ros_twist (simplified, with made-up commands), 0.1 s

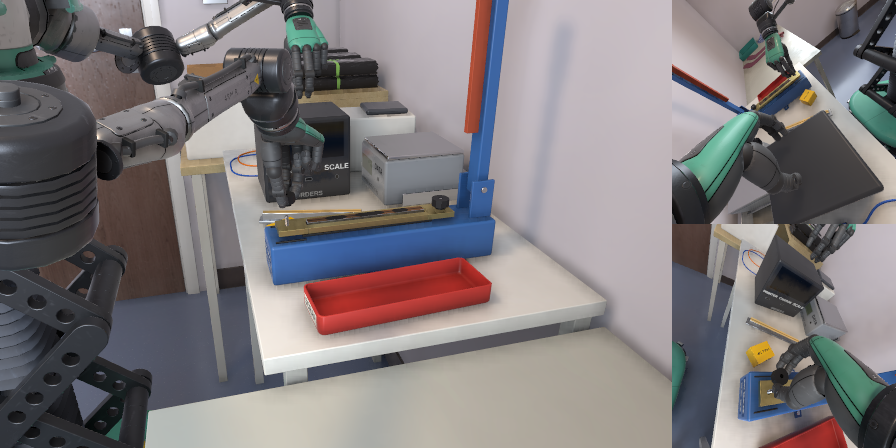R 424 -84 123, 0 0 -100, 48 88 0, 20, tips 15 30 124, 23 65 125, 7 64 125, -9 41 57, -21 41 52. L 511 249 218, 0 0 -100, -2 100 0, 61, tips 15 -9 124, 24 -85 126, 6 -85 125, -10 -40 66, -22 -39 60. Base. Camera 322 -802 406, 22 88 -42, 97 -25 -1

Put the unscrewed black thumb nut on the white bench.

right_twist: {linear: {x: 0.113, y: 0.141, z: -0.031}, angular: {x: 0.00, y: 0.01, z: -0.64}}
right_gripper: {position: 0.005}
right_thumb: {thumb_x: -0.001, thumb_y: 0.012, thumb_z: -0.007}
right_index: {index_x: 0.000, index_y: 0.000, index_z: 0.000}
right_middle: {middle_x: 0.000, middle_y: 0.000, middle_z: 0.000}
right_ring: {ring_x: 0.000, ring_y: 0.000, ring_z: 0.000}
right_little: {little_x: 0.000, little_y: 0.000, little_z: 0.000}
left_twist: {linear: {x: 0.000, y: 0.000, z: 0.000}, angular: {x: 0.00, y: 0.00, z: 0.00}}
left_gripper: {position: 0.061}
left_thumb: {thumb_x: 0.000, thumb_y: 0.000, thumb_z: 0.000}
left_index: {index_x: 0.000, index_y: 0.000, index_z: 0.000}
left_middle: {middle_x: 0.000, middle_y: 0.000, middle_z: 0.000}
left_ring: {ring_x: 0.000, ring_y: 0.000, ring_z: 0.000}
left_little: {little_x: 0.000, little_y: 0.000, little_z: 0.000}
cmd_vel: {linear: {x: 0.000, y: 0.000}, angular: {z: 0.00}}
